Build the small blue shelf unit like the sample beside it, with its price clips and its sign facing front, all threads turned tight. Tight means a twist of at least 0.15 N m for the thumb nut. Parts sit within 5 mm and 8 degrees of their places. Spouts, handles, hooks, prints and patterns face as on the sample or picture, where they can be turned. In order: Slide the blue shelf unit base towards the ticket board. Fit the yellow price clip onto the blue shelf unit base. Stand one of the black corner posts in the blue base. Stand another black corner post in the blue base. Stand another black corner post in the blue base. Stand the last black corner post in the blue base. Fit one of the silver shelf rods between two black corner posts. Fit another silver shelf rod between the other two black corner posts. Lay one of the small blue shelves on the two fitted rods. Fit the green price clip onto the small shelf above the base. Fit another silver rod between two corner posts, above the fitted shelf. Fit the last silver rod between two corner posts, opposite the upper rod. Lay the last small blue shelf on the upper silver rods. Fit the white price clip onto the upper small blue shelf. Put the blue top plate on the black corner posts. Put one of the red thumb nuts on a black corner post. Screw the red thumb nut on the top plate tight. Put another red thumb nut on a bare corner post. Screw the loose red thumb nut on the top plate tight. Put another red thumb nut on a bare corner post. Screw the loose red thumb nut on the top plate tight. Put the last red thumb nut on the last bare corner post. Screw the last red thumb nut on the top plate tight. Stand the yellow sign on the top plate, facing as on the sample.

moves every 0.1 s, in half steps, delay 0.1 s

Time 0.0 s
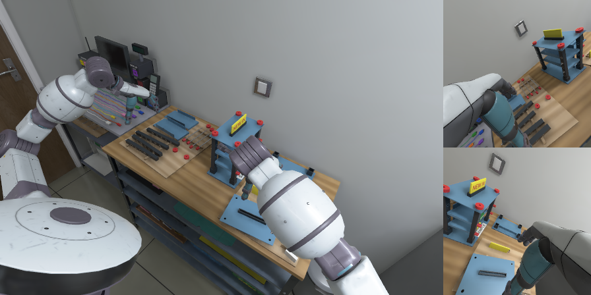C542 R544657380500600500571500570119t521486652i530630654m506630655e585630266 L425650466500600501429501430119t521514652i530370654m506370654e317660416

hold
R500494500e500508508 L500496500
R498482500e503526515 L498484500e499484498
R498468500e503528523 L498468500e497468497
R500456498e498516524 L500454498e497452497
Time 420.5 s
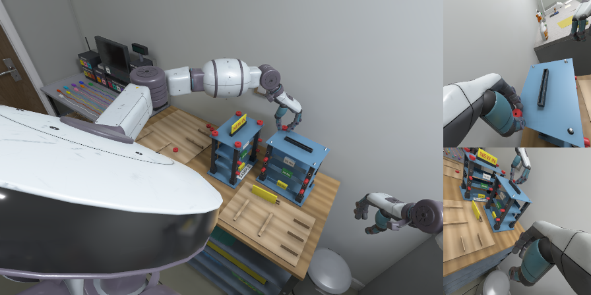C542 R635674356500600500497500600031t522532653i533584654m509583654e623595220 L583655462502600499400502498021t524464653i533427654m508420655e447601437

L500498500500462500500t499507500i500489500m500494500
L500500500500448500500t498506500i500486500m500496500e490466500
L500500500500438500500t498503500
L500500500500434500500t499499500i500497500e502480499
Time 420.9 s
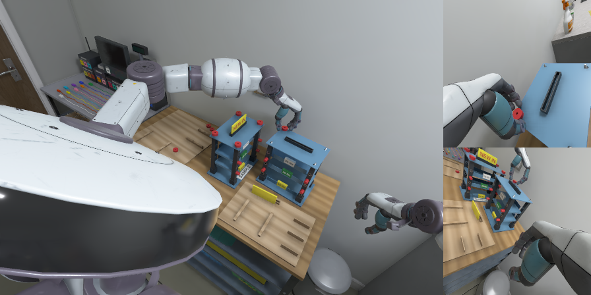C542 R635674356500600500497500600031t522532653i533584654m509583654e623595220 L583655463501600499405501468035t522471653i534415654m508415655e445597437

L500500498500428500500
L502500499502426500500m501500500
L502498499502420500500i500501500
L502500499500408500500e569480486
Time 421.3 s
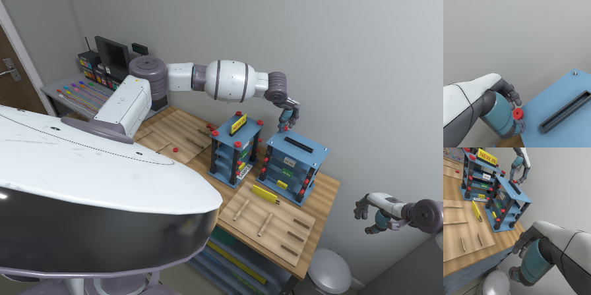C542 R635674356500600500497500600031t522532653i533584654m509583654e623595220 L583654462502600499434501424034t522469653i533414654m509415655e448593437

L502500499500398502500
L504498501501394502500e605486472
L502504500501392504500
L502500500501392504500e617504458
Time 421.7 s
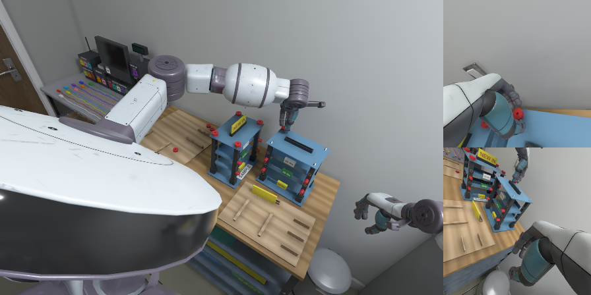C542 R635674356500600500497500600031t522532653i533584654m509583654e623595220 L584655463504600499503499400034t522469653i533415654m509415655e464590433

L502500499499392504500
L500500498499392504500e619496442
L499504496499408504500e602478442
L500496498501450502500
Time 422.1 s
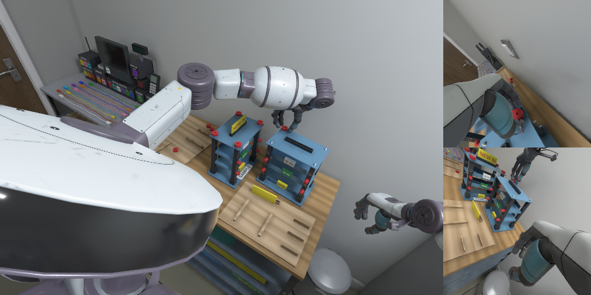C542 R635674356500600500497500600031t522532653i533584654m509583654e623595220 L584655463503600500573498432034t522469653i533415654m509415655e488591424

L500496498500484502500
hold
hold
hold
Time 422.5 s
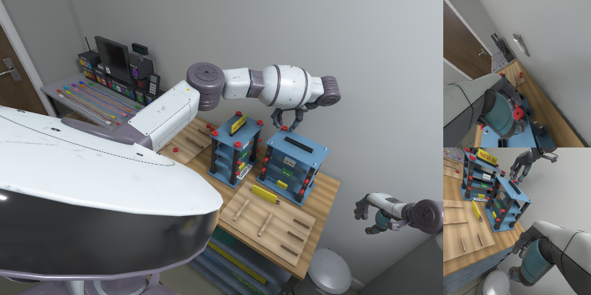C542 R635674356500600500497500600031t522532653i533584654m509583654e623595220 L584655463503600500582498443034t522469653i533415654m509415655e495589419

hold
hold
hold
hold
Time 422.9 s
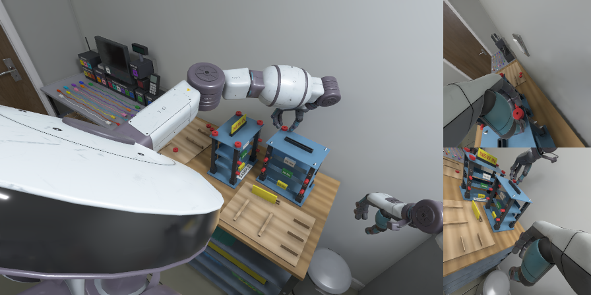C542 R635674356500600500497500600031t522532653i533584654m509583654e623595220 L584655463502600500582498443034t522469653i533415654m509415655e495589419

hold
hold
L500502500t499498500i500502500m500503500e505490497
L500504500t499496500i500504500m500506500e503486497
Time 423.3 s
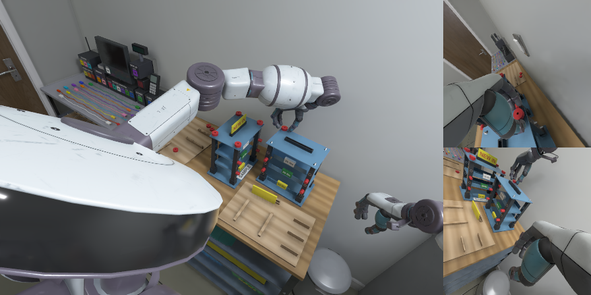C542 R635674356500600500497500600031t522532653i533584654m509583654e623595220 L584655463502600500582498443034t522469653i533415654m509415655e495589419

L500502500i500504500e503486497
L498504501t500496500i500504500m500506500e503490497
Lt500496500i500504500m500506500
Li500504500m500506500
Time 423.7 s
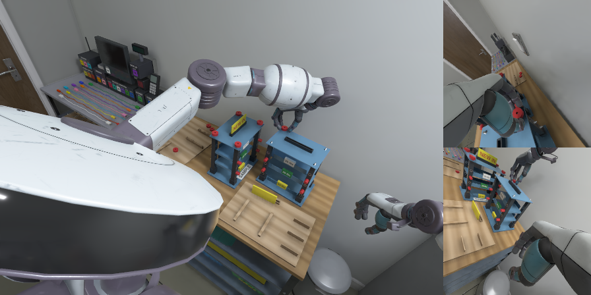C542 R635674356500600500497500600031t522532653i533584654m509583654e623595220 L584655463502600500582498443025t521465653i533419654m509421655e496587419

Lt500501500i500505500m500501499
L500500500500504500500i500505500
L500502500500522500500i500505500
L500500500502546500500t501493499i500501500m499504499
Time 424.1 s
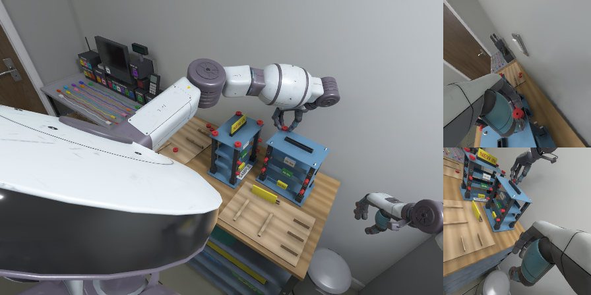C542 R635674356500600500497500600031t522532653i533584654m509583654e623595220 L584656463502600500580498440023t521467653i534424655m510423654e496586419

L500500498502574500500t501484496i499504498m499508498e428472534
L499500498500596500500t502477494i498507497m499511496
L496500499500606500500t501476492i498510496m499512495
L496500499500600500500t501477493
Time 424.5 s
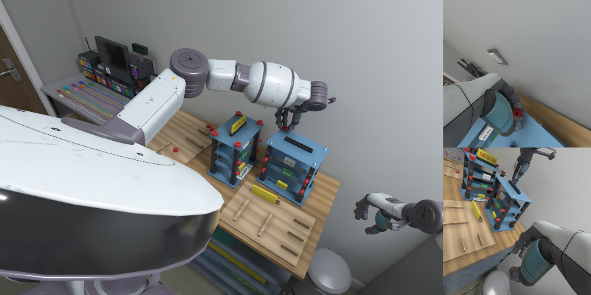C542 R635674356500600500497500600031t522532653i533584654m509583654e623595220 L584656462501600500534500406018t523463653i533425654m509424654e482582425

L498500500499564498500t500478493m500512495
L500498500499524498500
hold
hold
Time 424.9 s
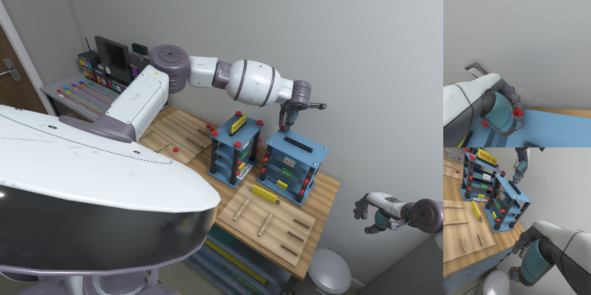C542 R635674356500600500497500600031t522532653i533584654m509583654e623595220 L583656462501600500496500400017t524462653i533425654m509425654e468581431

hold
Lt498478493
hold
hold
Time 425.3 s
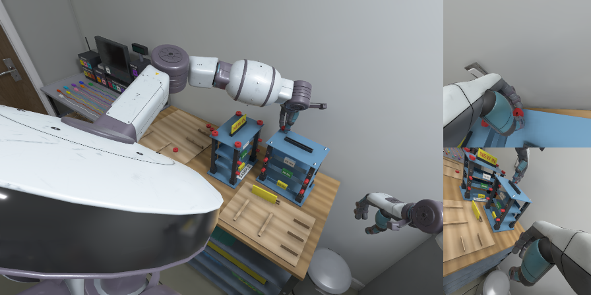C542 R635674356500600500497500600031t522532653i533584654m509583654e623595220 L584655462502600500496500400017t523462653i533425654m509425654e467581431

hold
hold
Lt497481494i499508497m499511496
Lt497485496i499506498m500509497
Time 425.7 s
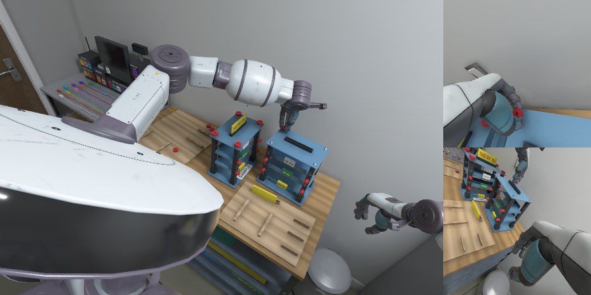C542 R635674356500600500497500600031t522532653i533584654m509583654e623595220 L584655462502600500496500400017t523462653i533425654m509424654e467581431

Lt497485496
Lm500509496
L500498500
hold
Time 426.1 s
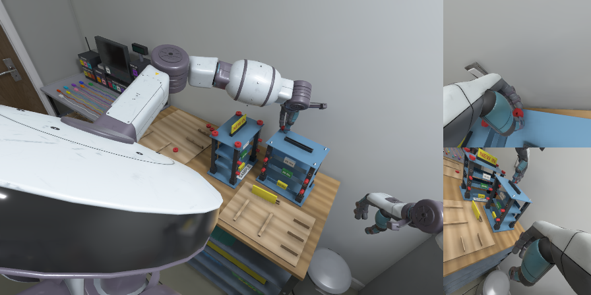C542 R635674356500600500497500600031t522532653i533584654m509583654e623595220 L584655462502600500496500400018t522463653i534425654m509424655e467581431

hold
L498498500500514500500
L498498500500532500500
L498498500500548498500t498483495m499510496e454500514
L496498499500560498500t498481494i499507498m499511495
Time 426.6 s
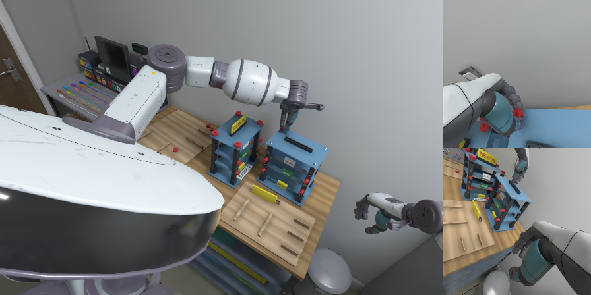C542 R635674356500600500497500600031t522532653i533584654m509583654e623595220 L584655462501600500481500402018t522463653i534425654m509424655e464582432

L497498497500568500500t498479493i499508497m499512495
L498498500500564500500t498478493i498509497m500513494e443512513
L498498500500540498500i498509497
L498498500499516498500
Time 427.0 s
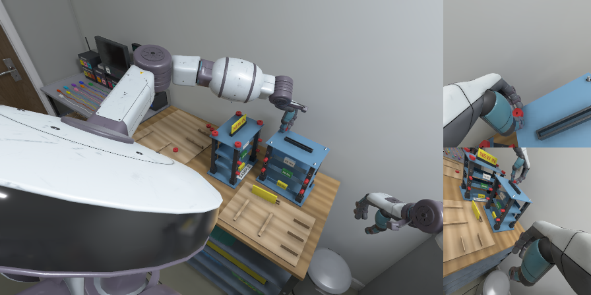C542 R635674356500600500497500600031t522532653i533584654m509583654e623595220 L583655462501600501441501420017t522462653i534425654m509424655e453583435

Lt498481494i499507498m499512495
Lt498480494i499508498
Lt498479493i498509497m499513494
hold
Lt497481494i498507497m499512495
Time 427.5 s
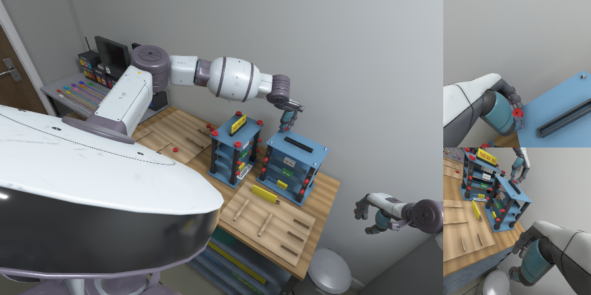C542 R635674356500600500497500600031t522532653i533584654m509583654e623595220 L583655462502600500438501421017t522462653i534426654m509424654e451584435

Lt497486496i499505498m500510496
Lt497483495i499506498m500511495
Lt497485496m500510496
L498498500500502500500t497483495m499511495
L498498500500516500500t498481494i498508498m499512495
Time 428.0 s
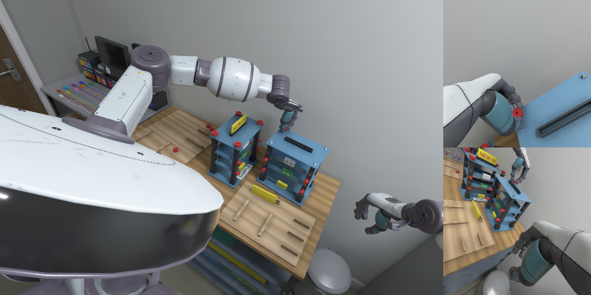C542 R635674356500600500497500600031t522532653i533584654m509583654e623595220 L583655462502600500438501422018t521463653i534425654m509424655e451584435

L498498500500532500500t498478493i498509497m499513494
L498498501500550500500e474512506
L498498501500562500500t498479493
L498498501500566500500
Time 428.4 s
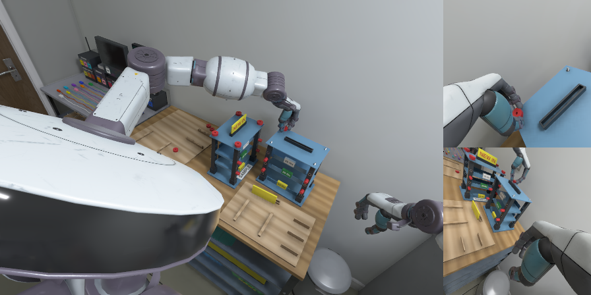C542 R635674356500600500497500600031t522532653i533584654m509583654e623595220 L583655462502600500419501441017t521462653i533425654m508424654e448586436

L498498501500562500500
L500498500499540498500
Le500502500
Lt493480493i498512496
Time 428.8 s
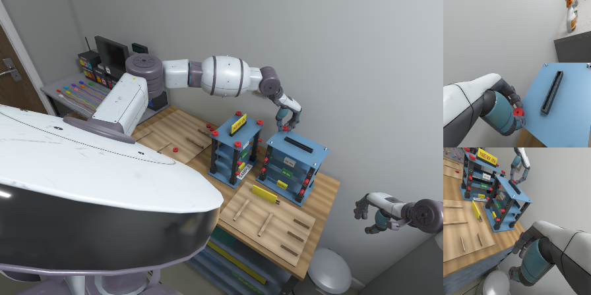C542 R635674357500600500497500600031t522532653i533584654m509583654e623595220 L583655463502600500404502472017t525462653i533423654m508427654e445591437

hold
Lt491480493
hold
hold
L499498496502512500500
